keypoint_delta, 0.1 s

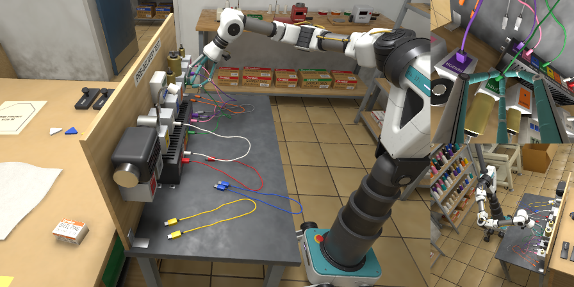R -99 536 1048, -57 82 0, 0 0 -100, 13, tips 0 -14 200, 12 7 199, -10 6 200. Base. Camera 740, 0 64 77, 100 -1 0

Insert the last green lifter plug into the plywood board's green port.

R500501499500499496500499505t500499500i496498500m503498500 B500500500
